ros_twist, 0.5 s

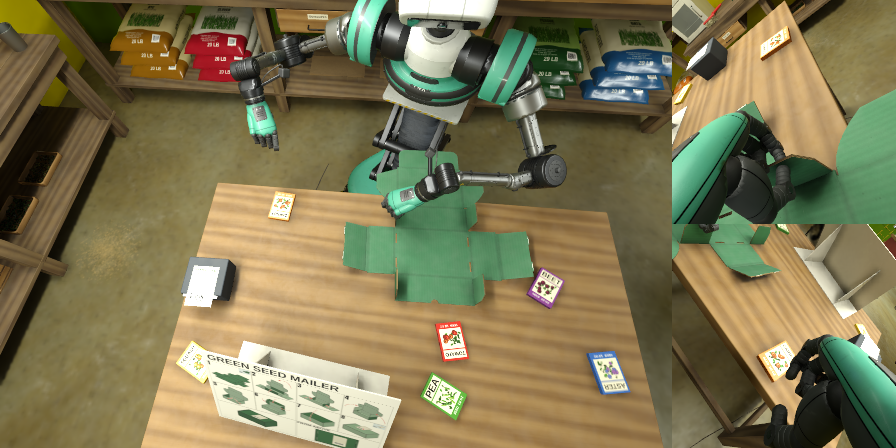R 466 -343 934, -1 -1 -100, 71 71 -1, 18, tips 17 24 106, 17 70 108, 6 43 74, -10 40 66, -21 39 60. L 463 82 833, 0 -1 -100, -52 85 0, 0, tips 17 -41 106, 19 -55 108, 6 -44 64, -9 -40 58, -21 -40 52. Base. Camera 947 162 1778, -34 -22 -91, -46 89 -4

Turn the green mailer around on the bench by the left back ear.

right_twist: {linear: {x: 0.000, y: 0.000, z: 0.000}, angular: {x: 0.00, y: 0.00, z: 0.00}}
right_gripper: {position: 0.018}
right_thumb: {thumb_x: 0.000, thumb_y: 0.000, thumb_z: 0.000}
right_index: {index_x: 0.000, index_y: 0.000, index_z: 0.000}
right_middle: {middle_x: 0.000, middle_y: 0.000, middle_z: 0.000}
right_ring: {ring_x: 0.000, ring_y: 0.000, ring_z: 0.000}
right_little: {little_x: 0.000, little_y: 0.000, little_z: 0.000}
left_twist: {linear: {x: 0.103, y: 0.043, z: 0.000}, angular: {x: 0.01, y: 0.01, z: 0.99}}
left_gripper: {position: 0.000}
left_thumb: {thumb_x: 0.000, thumb_y: 0.000, thumb_z: 0.000}
left_index: {index_x: 0.000, index_y: 0.000, index_z: 0.000}
left_middle: {middle_x: 0.000, middle_y: -0.002, middle_z: -0.002}
left_ring: {ring_x: -0.001, ring_y: -0.004, ring_z: -0.003}
left_little: {little_x: -0.001, little_y: -0.002, little_z: -0.002}
cmd_vel: {linear: {x: 0.000, y: 0.000}, angular: {z: 0.000}}
